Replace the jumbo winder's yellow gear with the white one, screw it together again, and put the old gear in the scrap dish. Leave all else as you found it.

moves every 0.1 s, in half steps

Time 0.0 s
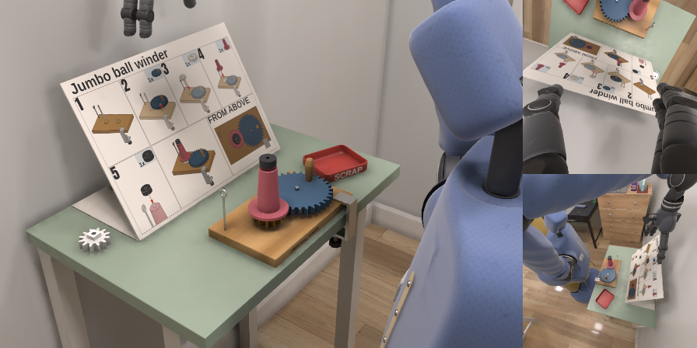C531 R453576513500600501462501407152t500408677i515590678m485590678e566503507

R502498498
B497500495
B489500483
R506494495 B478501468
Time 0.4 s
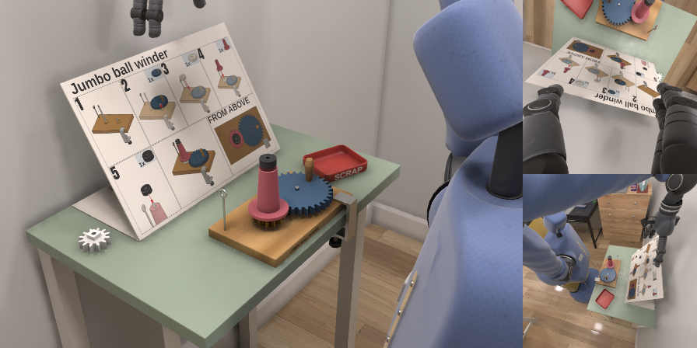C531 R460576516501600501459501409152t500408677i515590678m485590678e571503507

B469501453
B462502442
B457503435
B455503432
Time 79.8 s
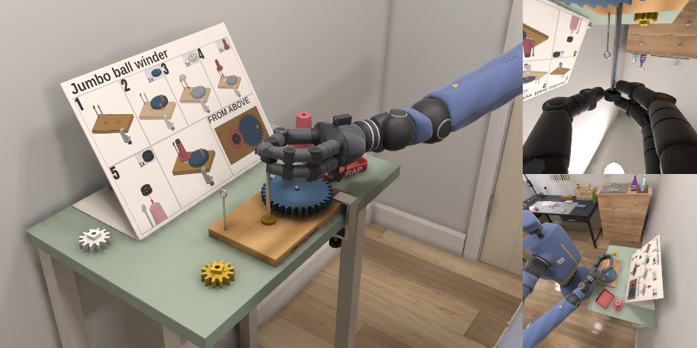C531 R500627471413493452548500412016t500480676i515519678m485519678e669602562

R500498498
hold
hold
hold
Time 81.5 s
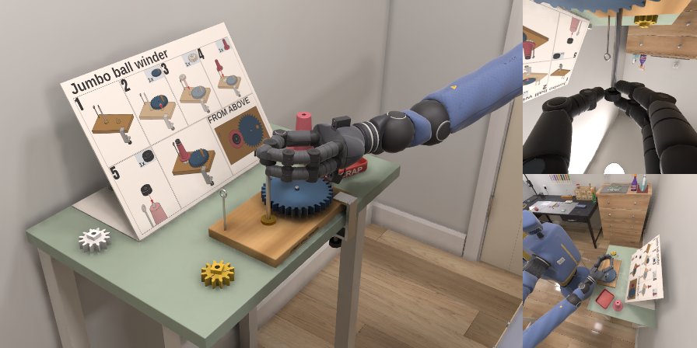C531 R500628471413493452548500412017t500479677i515519678m485519678e668602562

Rt500498500i500502500m500502500
Rt500496500i500504500m500504500
Rt500495500i500505500m500505500
Rt500489500i500513500m500514500
Rt500489500i500516500m500518500
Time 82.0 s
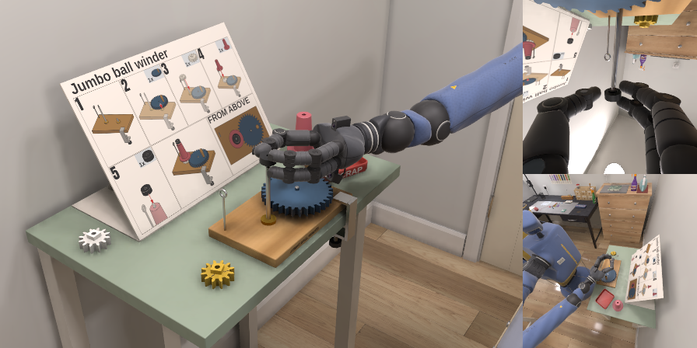C531 R500628471413493452548500412033t500471677i515527678m485526678e668602562

Ri500510500m500517500
Ri500503500m500507500
Rm500499500
R500496498502500498500m500496500
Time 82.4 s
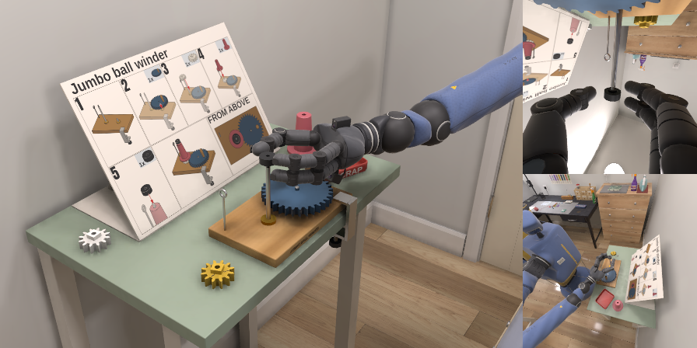C531 R500628471413494452548500412047t500465677i515534678m485536678e668602562

R500496498503500494500
R500496496505500491500
R500496496507500489500
R502494496508500483500
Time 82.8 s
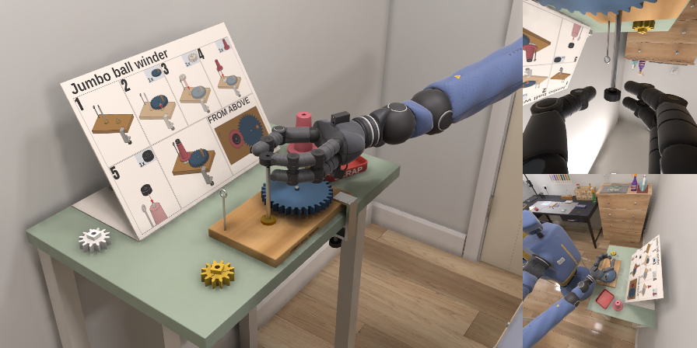C531 R500628471412502452548500412046t500465677i515534678m485534678e670598561

R502492496512500479500
R499492494515500472500
R497492494517500468500e505414469
R500492496519500466500e500406464
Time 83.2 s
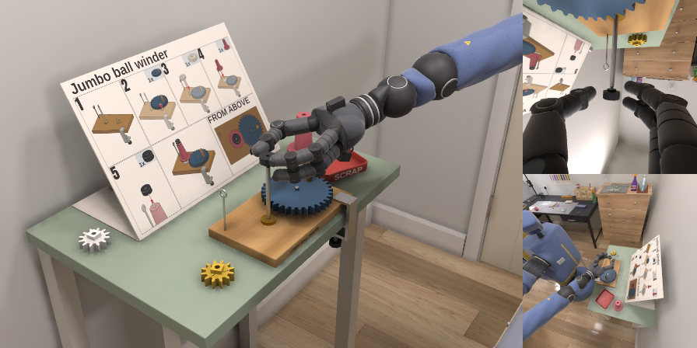C531 R500627470415524453549500413046t500465677i515534678m485534678e671584556

R500490496519500466500e492408463
R498490496519502466500
R498492496521502466500
R498492496521500466500
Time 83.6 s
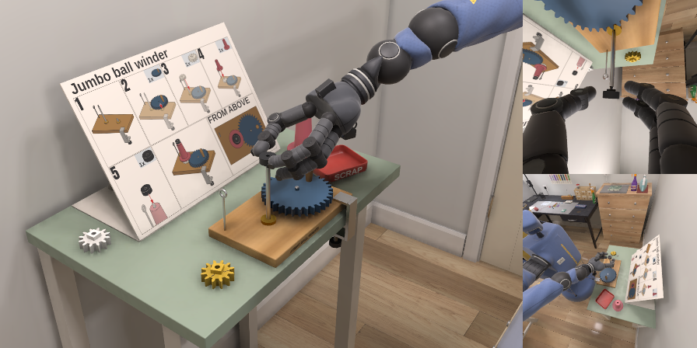C531 R500626471424550458548500412046t500465677i515534678m485534678e667564547

R497490494519500466500e463410449
R495490494519500466500e458408444
R495490494519500466500e452412443
R495492494519500466500
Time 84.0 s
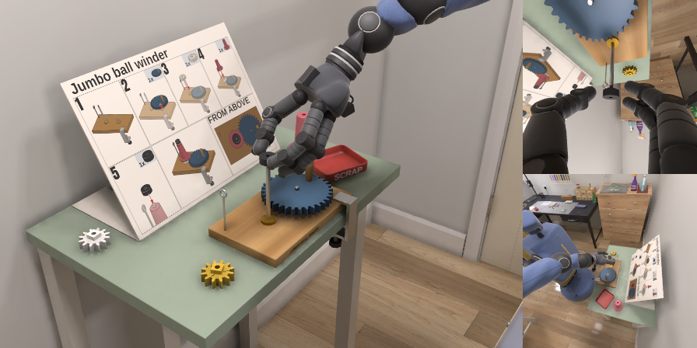C531 R500625470439572466548500412046t500465677i515534678m485534678e658545536

R495492494521500466500
R495494492521500466500e434436446
R493494493519500468500e427452457
R493494493519500468500e423450450
